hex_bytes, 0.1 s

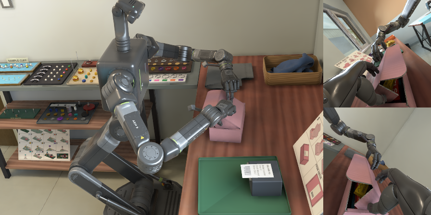R 187 961 1442, 19 87 45, 51 -48 71, 67, tips 15 5 124, 23 87 125, 6 86 125, -10 41 64, -22 39 58. L 225 961 1596, -1 91 -43, -9 42 90, 62, tips 14 -7 125, 23 -85 125, 6 -83 125, -10 -41 64, -21 -40 58. Base. Camera 1083, -5 52 85, 99 10 0

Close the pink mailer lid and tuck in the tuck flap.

71183B7F588A8607B14C28008008007FB80C80080081280080080080C80080080080E7E07B56797D87F861A800800800800800800800800800800800800800800800800800800
